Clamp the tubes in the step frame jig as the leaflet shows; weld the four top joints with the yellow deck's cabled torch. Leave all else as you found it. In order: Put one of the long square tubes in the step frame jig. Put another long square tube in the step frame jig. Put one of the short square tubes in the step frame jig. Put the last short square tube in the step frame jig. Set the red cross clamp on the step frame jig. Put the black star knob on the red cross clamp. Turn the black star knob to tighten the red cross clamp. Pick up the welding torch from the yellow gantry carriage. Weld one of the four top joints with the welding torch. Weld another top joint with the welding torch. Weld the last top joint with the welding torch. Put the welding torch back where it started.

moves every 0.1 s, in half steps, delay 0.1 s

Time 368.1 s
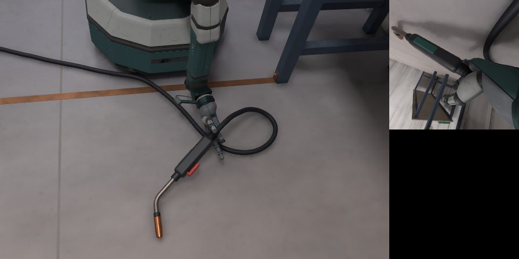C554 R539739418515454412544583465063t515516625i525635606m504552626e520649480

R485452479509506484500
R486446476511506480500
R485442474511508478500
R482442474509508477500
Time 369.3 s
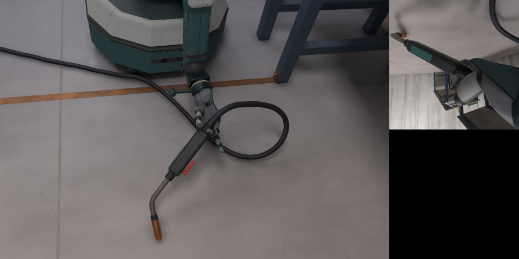C554 R525710402483469407570563466060t515516625i525635606m505545624e510619483

R468458471507510478500m500495498
R468460471507510478500m501495498
R468462471506510481500m500495498
R479474480505506487500m500495498
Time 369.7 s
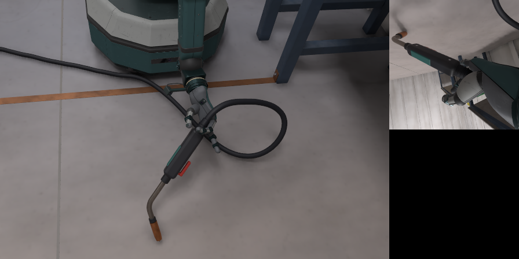C554 R517702396472476407577553463057t515516625i525635606m505540622e506613484

Rm500495498
Rm501495498
R500500500500500500500m500495498
Rm500494497
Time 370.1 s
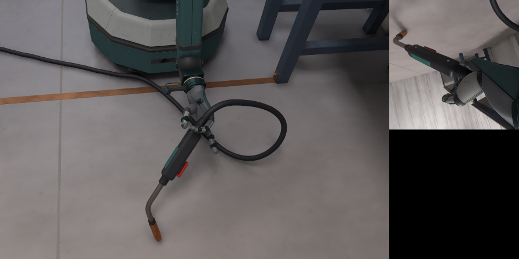C554 R517701395471476407577552463055t515516625i525635606m505536621e505612484

Rm500495497
Rm500495497
Rt500499500m500495497
Rm500495497
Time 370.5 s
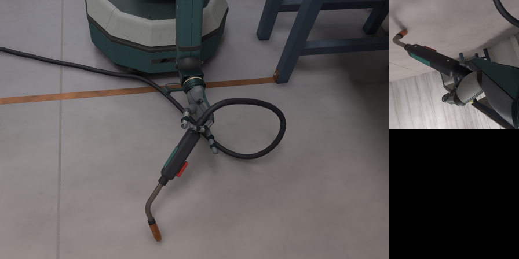C554 R517702395471476407577552463053t515516625i525635606m505531618e505613484

Rm500495497
Rm500495497
R493490493499502496500m500495497
R482484484498504489500m500495497
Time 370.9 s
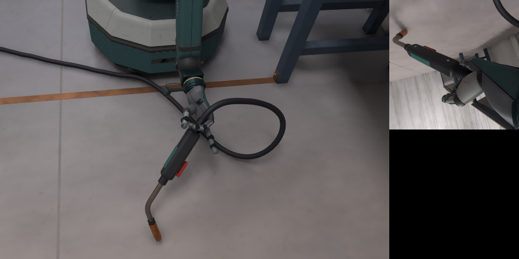C554 R516701394470475408577550461051t515515625i525635606m505527616e505613484

R474476476497506485500m500495497
R471472476496508483500m500495497
R470468474495508482500m500495496
R468470474495508482500m500495496
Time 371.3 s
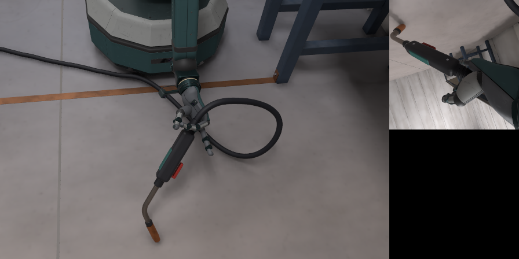C554 R510696390463475410580541456049t515515625i525635606m505523613e501612484

R468472471498506482500
R468474471499506484500m500495496
R467474469499506484500m500495496
R468476471499506484500m500495496
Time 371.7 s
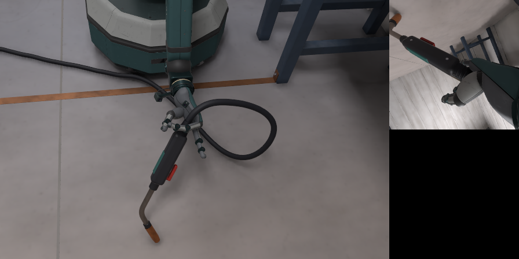C554 R503691384456478413582530451048t516514625i525635606m505519611e498611483

R470478470499506484500
R471480471500506486500
R479486480500504490500m500498498
R492492491501502494500
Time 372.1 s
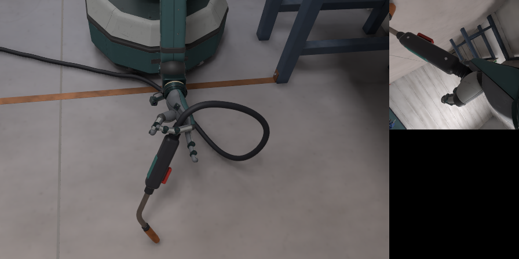C554 R497687379451481415583522448048t516514625i525635606m505518610e495611483

Rm500498499
R499498498
hold
R500498500m500499499
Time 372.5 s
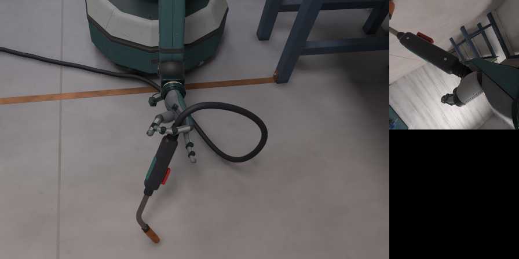C554 R497687379451481415583521448048t516514625i525635606m505517611e495611483

R513500498502498503500m500499500
R530502494503496512500
R543504492504494517500m500499500
R550504492505492518500m500500499
